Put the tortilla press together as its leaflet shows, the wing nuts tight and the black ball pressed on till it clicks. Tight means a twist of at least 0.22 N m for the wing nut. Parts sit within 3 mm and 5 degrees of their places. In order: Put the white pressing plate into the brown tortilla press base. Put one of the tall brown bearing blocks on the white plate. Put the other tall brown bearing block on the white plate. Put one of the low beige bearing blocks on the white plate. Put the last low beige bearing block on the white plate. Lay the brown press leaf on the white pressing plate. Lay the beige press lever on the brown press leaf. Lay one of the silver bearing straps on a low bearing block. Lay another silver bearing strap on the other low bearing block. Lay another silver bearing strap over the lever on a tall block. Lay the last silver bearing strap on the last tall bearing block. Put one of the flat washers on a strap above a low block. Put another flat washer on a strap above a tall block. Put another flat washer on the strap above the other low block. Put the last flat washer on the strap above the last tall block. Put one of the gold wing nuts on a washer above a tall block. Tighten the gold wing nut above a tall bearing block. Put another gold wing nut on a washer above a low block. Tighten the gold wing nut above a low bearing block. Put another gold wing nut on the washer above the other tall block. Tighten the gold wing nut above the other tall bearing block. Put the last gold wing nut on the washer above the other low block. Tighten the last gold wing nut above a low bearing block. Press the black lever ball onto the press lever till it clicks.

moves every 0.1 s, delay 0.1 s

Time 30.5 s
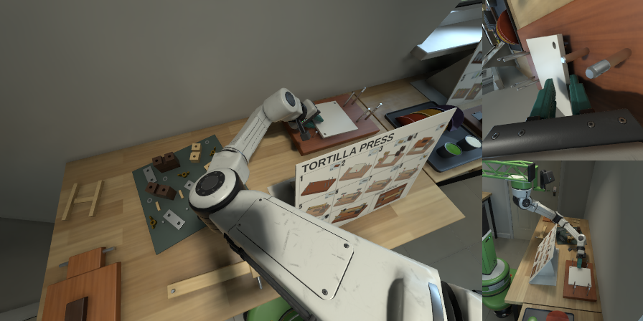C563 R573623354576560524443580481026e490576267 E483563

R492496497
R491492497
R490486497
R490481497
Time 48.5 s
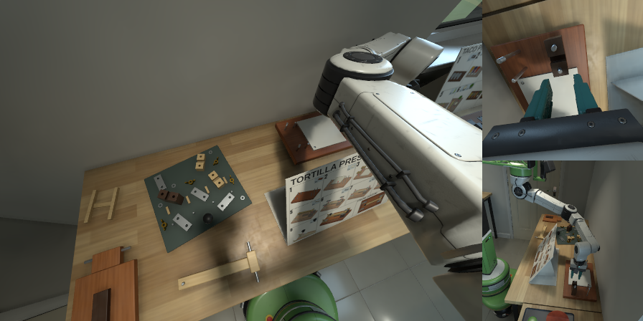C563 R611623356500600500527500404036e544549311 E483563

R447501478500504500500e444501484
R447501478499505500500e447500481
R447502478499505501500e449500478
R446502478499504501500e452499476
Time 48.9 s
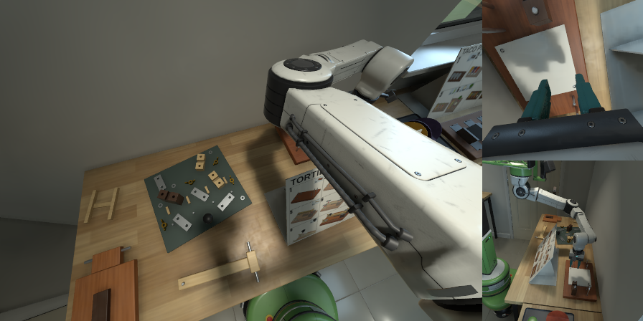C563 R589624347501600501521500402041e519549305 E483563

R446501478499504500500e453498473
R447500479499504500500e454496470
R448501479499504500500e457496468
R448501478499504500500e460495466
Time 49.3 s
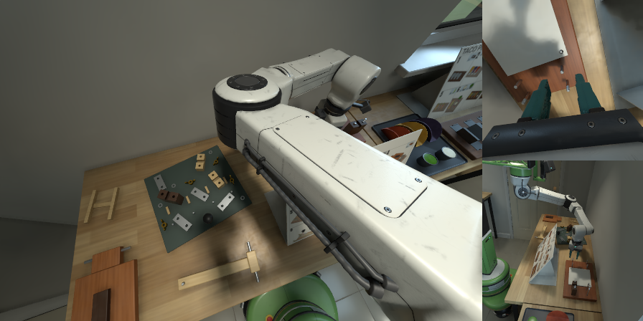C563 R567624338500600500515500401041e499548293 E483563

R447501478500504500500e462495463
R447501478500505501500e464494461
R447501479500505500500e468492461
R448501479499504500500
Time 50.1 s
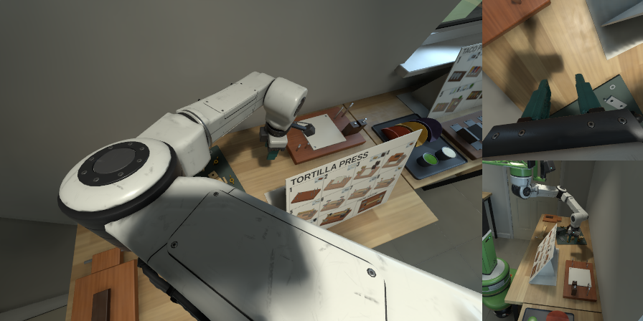C563 R522625320500600500503500400041e471543259 E483563

R447501479500504501500e485493458
R448501479500504500500
R448501479500504500500e492506457
R447501479500504500500e495508459
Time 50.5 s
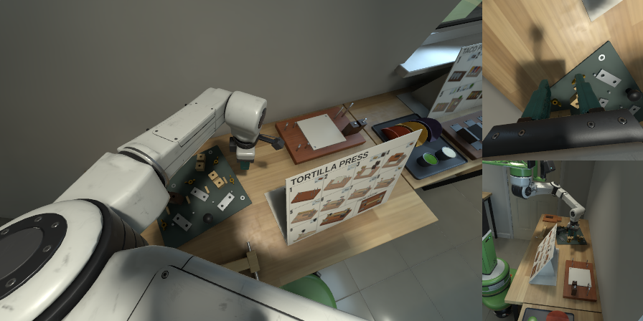C563 R500625311500600500496500400041e464540241 E483563

R448501479500504500500e496502463
R447500478499504501500e497496469
R447500478499505501500e498495471
R448501479500505500500e499495475
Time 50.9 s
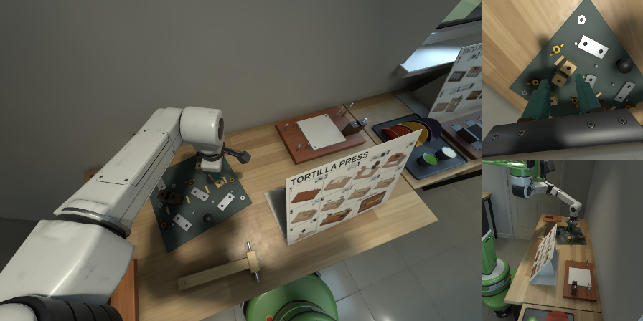C563 R478626302500600500490500400041e462541225 E483563

R448502479500504500500
R448501479500504500500
R449500480500504500500
R452501481500504501500e501500489
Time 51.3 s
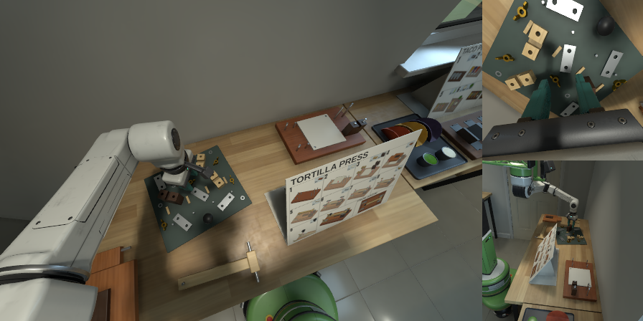C563 R455626293500600500484500401041e462540216 E483563

R460502484500503501500e501500492
R469504487500502501500e501501495
R482508493500501500500
R493510497
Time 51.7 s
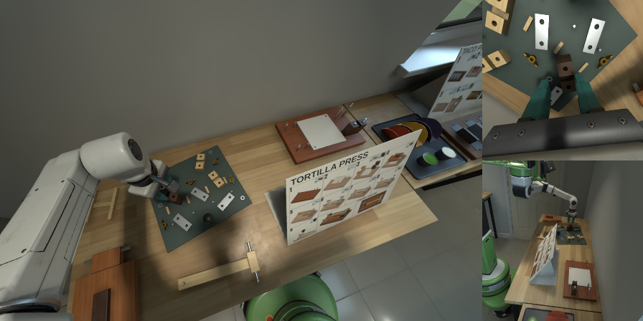C563 R438628286500600500479500402041e463541212 E483563

R500508500
hold
R500500500
hold
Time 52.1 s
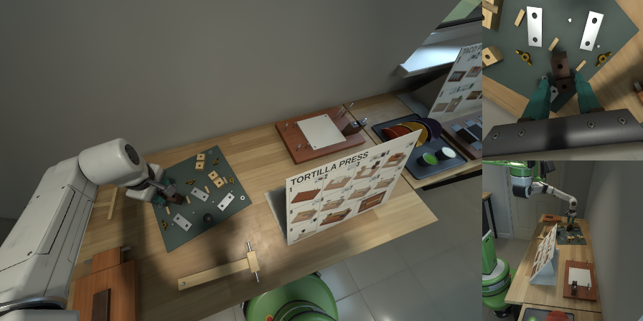C563 R436631286500600500479500402041e463543213 E483563

hold
R500508500
R500516501
R500522501
R500522500
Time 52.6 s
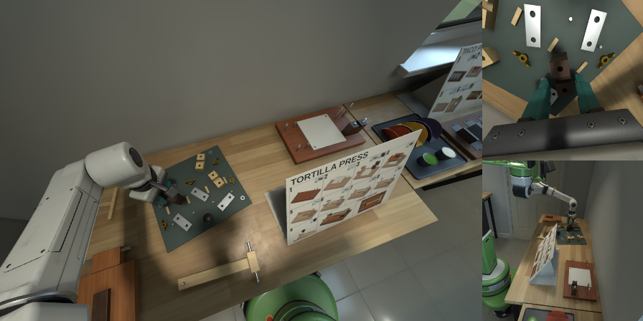C563 R436635286500600500479500402041e463545214 E483563

R500519500
R500513500
R500507500
hold
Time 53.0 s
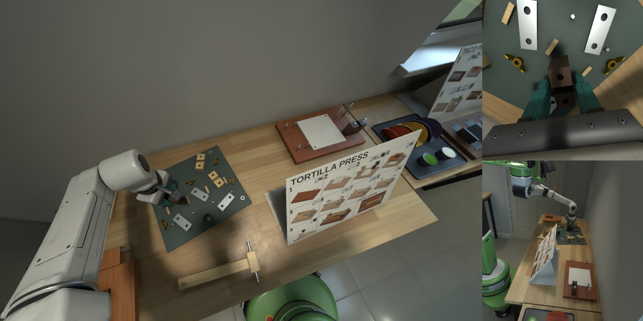C563 R436642286500600500479500402041e465551215 E483563

hold
R500499500501500500483
hold
R500500500500500500500
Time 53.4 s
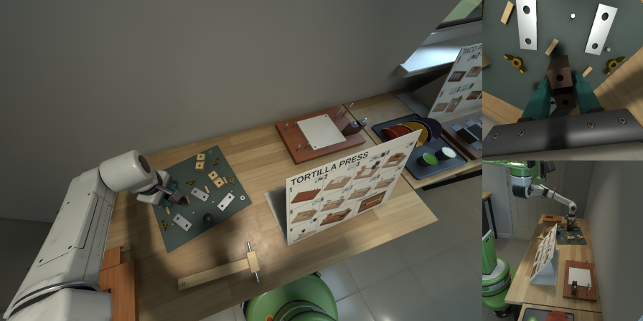C563 R436642286500600500479500402041e465551215 E483563

R500500500
hold
hold
R500500499500500500494
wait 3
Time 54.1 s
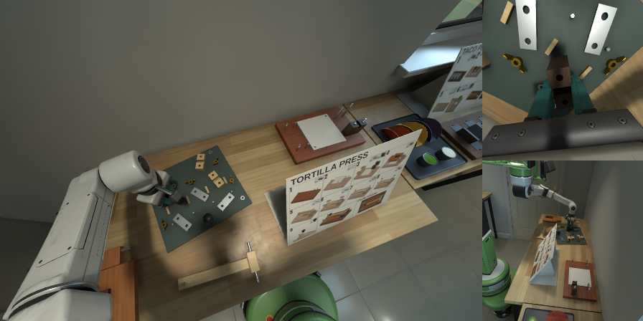C563 R436643286500600500479500402030e465551215 E483563

R501490500e498491498
R501480502e496485499
R504471511e495481504
R509469522
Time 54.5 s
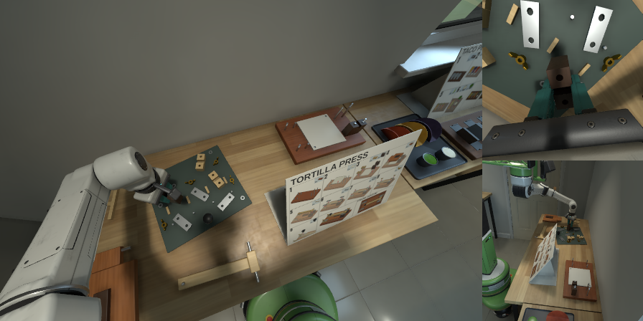C563 R436637286500600500479500402030e464548215 E483563

R514471535
R518477543
R520481548
R520482548e502492540
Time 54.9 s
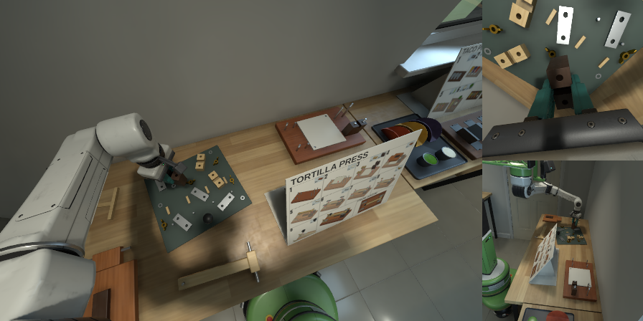C563 R443626302500600500479500402030e463542223 E483563

R519482546e503489541
R518483543
R515486537
R512488530
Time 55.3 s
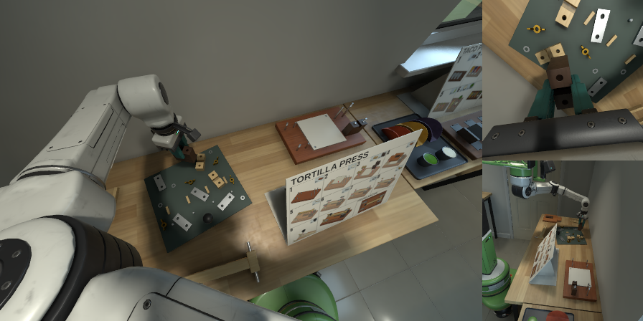C563 R450619321500600500479500402030e464539240 E483563

R508491521
R505494514
R503497507
hold
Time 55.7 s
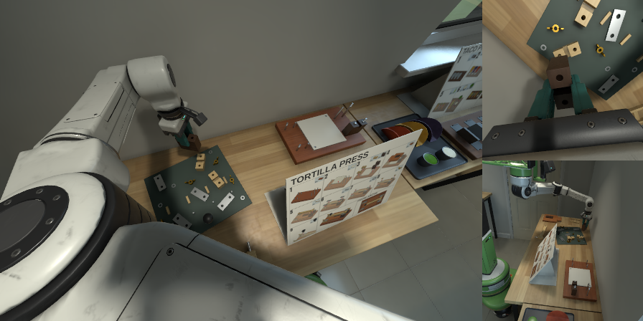C563 R454616329500600500479500402030e466538249 E483563

hold
hold
hold
Re501509497
Re501513498
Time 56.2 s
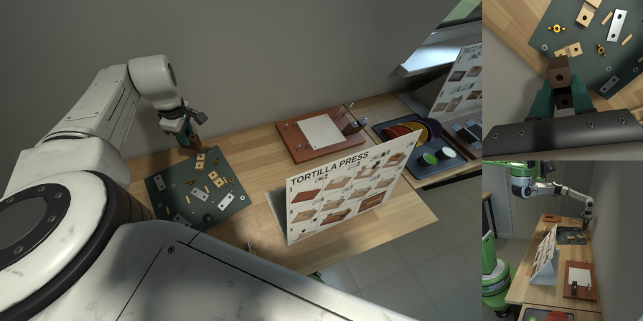C563 R454616329500600500479500402030e466538249 E483563

Re501511499
hold
R500499500
hold
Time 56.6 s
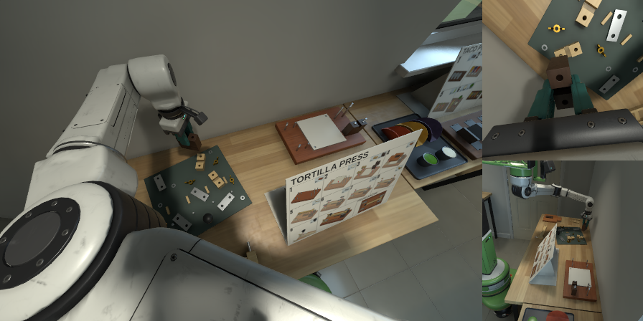C563 R454616329500600500479500402030e467542249 E483563

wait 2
B500497500
B499491500
B497484500
B496477500
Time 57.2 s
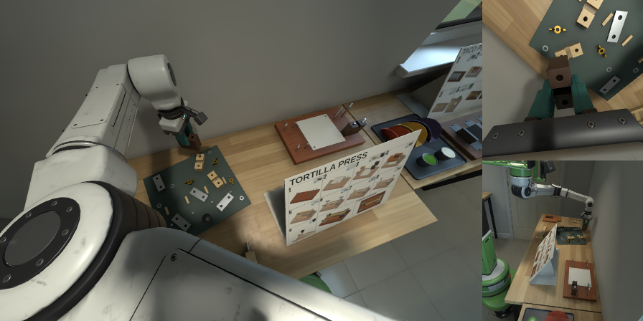C563 R454616329500600500479500402030e467542249 E483563

B496469500
B495462500
B493455500
B492450500
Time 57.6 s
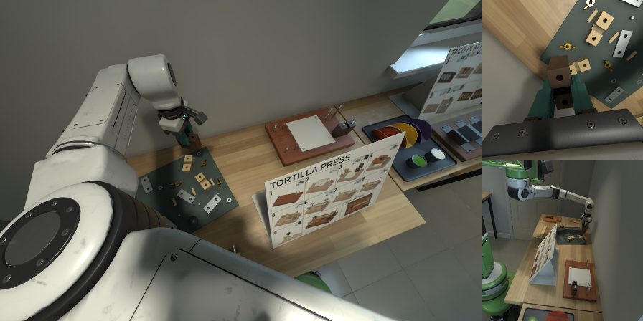C563 R454616329500600500479500402030e467542248 E483563

B492446501
B492442500
B491439500
B491438500
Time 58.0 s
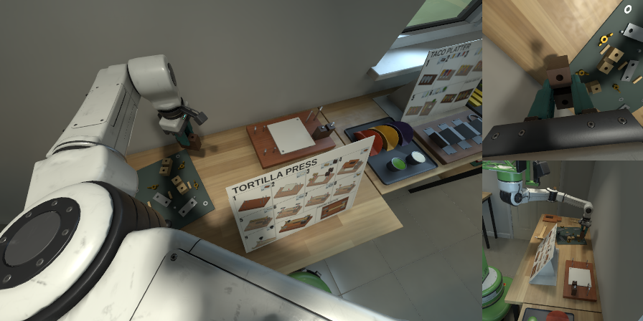C563 R454616329500600500479500402030e467542249 E483563

B491438500
B491439500
B491441500
B492444500
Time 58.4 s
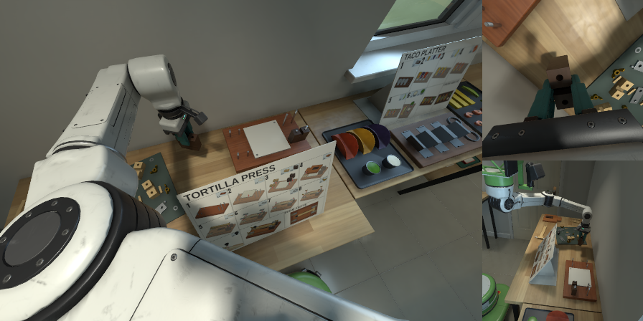C563 R454616329500600500479500402030e466542249 E483563

B493448501
B493454501
B494460500
B495466500
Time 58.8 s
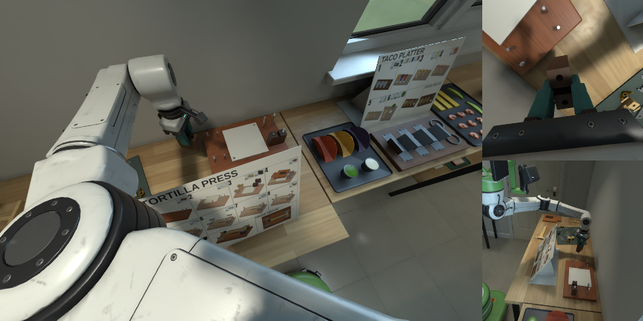C563 R453616329500600500479500402030e466542249 E483563

B496473500
B497481500
B498490500
hold
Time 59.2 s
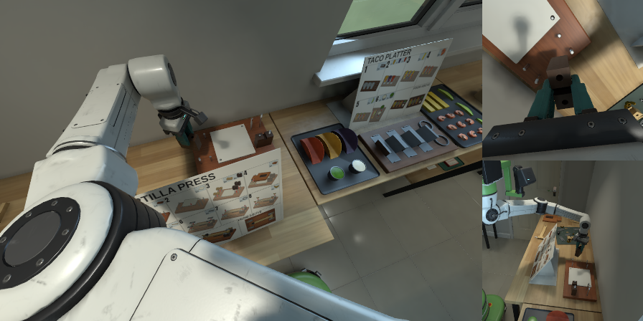C563 R453616329500600500479500402030e466542249 E483563

hold
hold
hold
hold
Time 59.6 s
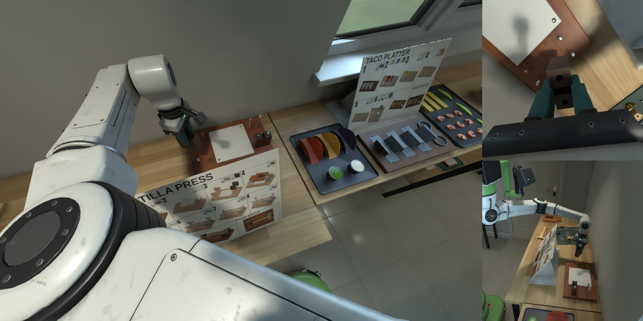C563 R454616329500600500479500402030e467542249 E483563

R505495503500498500500
R512491507500494500490
R523493515500488500500
R534498521500482500500
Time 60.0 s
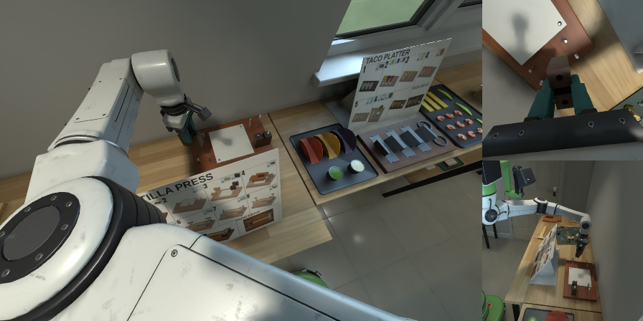C563 R457614331500600500485500401030e467541250 E483563

R543500526500479500500e509499525
R545499528500478500500
R546498529500481500500
R546499529500484500500
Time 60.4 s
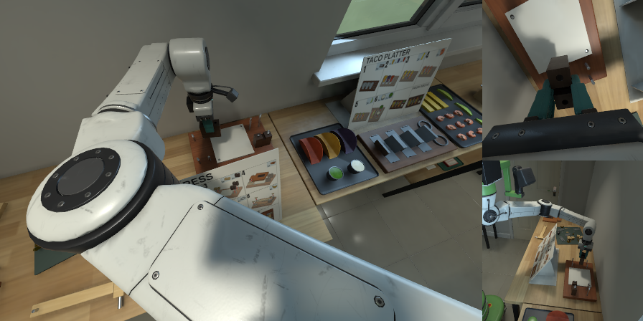C563 R474614342500600500515500401029e470541259 E483563

R546500529500488500500e518500531
R546500529500492500500e520500531
R544499528e521499530
R541499526
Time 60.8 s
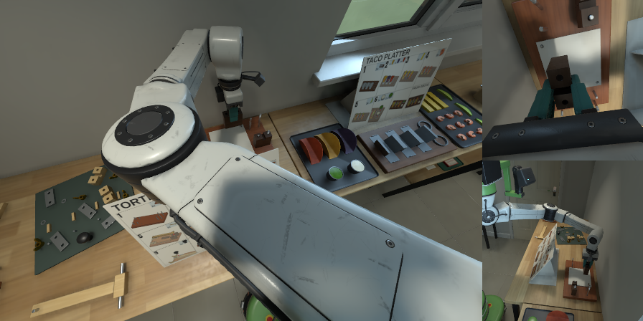C563 R494614354500600500530500405029e478542273 E483563

R534499522
R528499518
R520499512
R513499508
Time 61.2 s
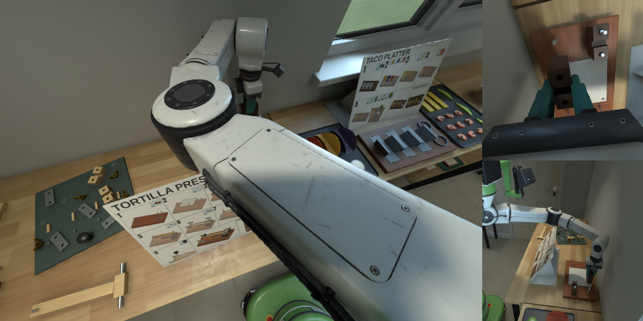C563 R507614363500600500530500405029e487542283 E483563

R506499504
hold
hold
hold
hold
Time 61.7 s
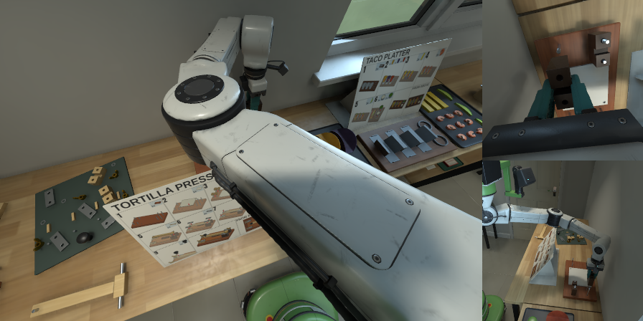C563 R510614365500600500530500405029e489543286 E483563

R506502501501499500500
R511504503
R512504504
R509502503
R505501501
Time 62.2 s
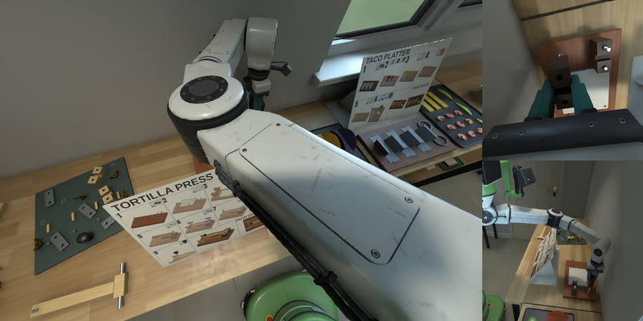C563 R513615366500600501531501405029e490544287 E483563

hold
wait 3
R500500500
R500502500e500498500
R501503500e501499501
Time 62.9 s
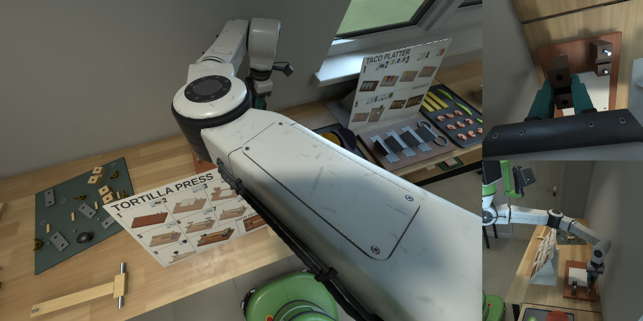C563 R514615366500600501531501405029e491544287 E483563

R501503500e501500501
R500504500
R500504500
R500504499
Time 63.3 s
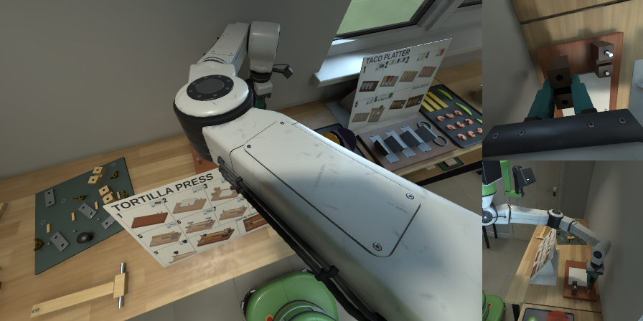C563 R514617366500600501531501405029e492544288 E483563

R500504499
R500504500
R500503500
R500503500
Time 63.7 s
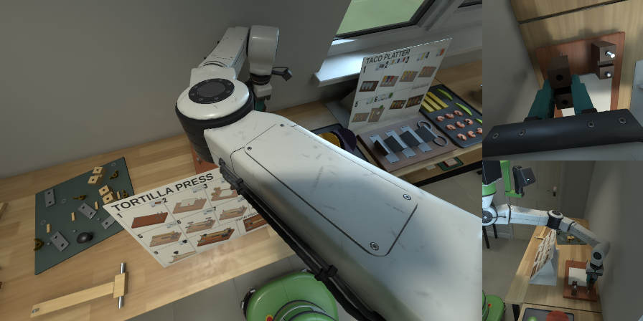C563 R514619366500600501531501405029e492545288 E483563

hold
hold
hold
R500507500
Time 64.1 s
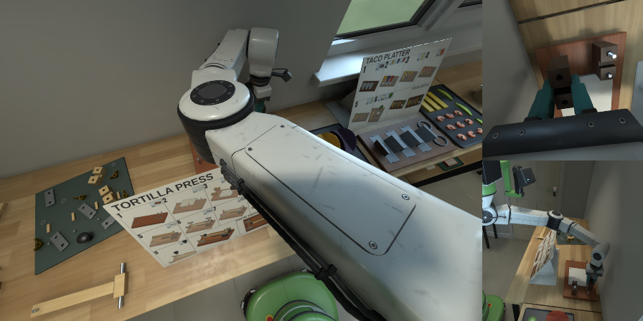C563 R514620366500600501531501405029e492546288 E483563

R500515500
R501521500
R501523500
R500524499
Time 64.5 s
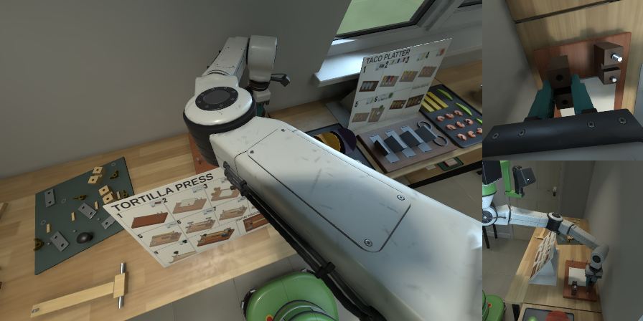C563 R514626366500600501531501405029e493549288 E483563

R500522499
R500517500
R500512500e504504502
R500505500e501500501
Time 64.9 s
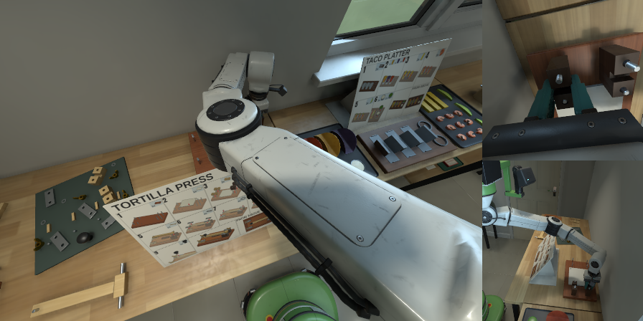C563 R514635366500600500531501405029e496554288 E483563

Re500499501
hold
R500499500
hold
R500500500500500500510
R500500500500500500507
hold
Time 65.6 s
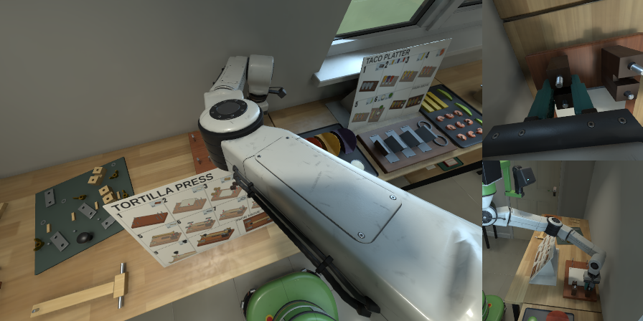C563 R514637366500600501531501405029e496554289 E483563

hold
hold
hold
hold
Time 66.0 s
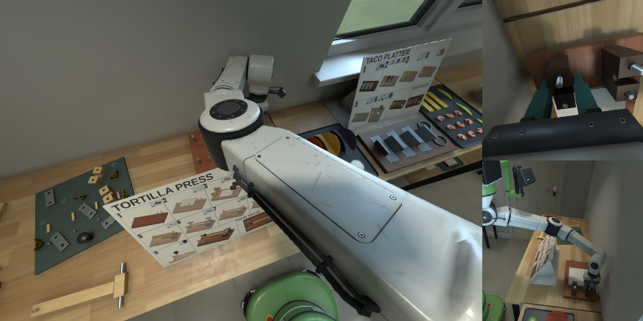C563 R514637366500600501531501405036e497554289 E483563

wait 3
R500490500
R499479499
R493466498
R485463495
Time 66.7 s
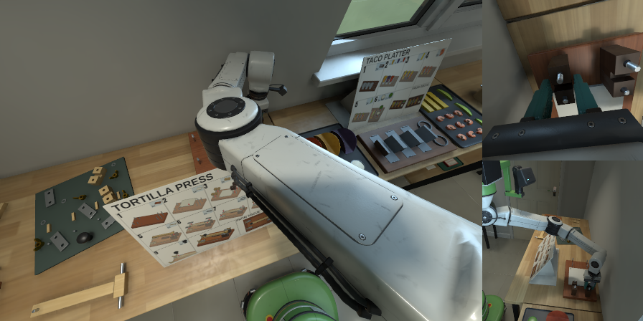C563 R514633366500600501531501405036e495552288 E483563

R468472491e480483487
R454488487e479490481
R448497486e482497482
R452501486e485500482
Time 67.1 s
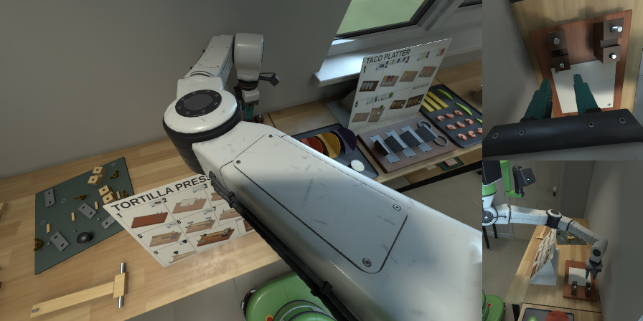C563 R502622363499600501531501405036e487546283 E483563

R463509490
R476517493
R490518497
R496514499500500500500
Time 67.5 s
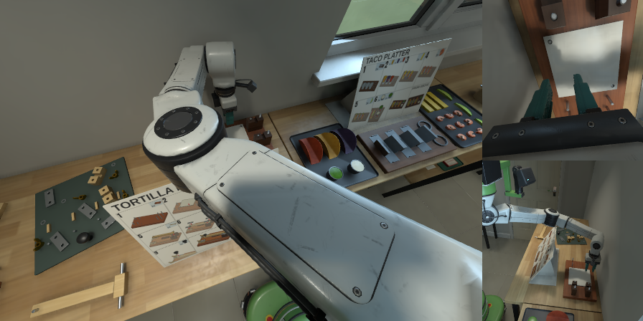C563 R486625358500600501531501405036e483548278 E483563

R500507500
hold
hold
hold
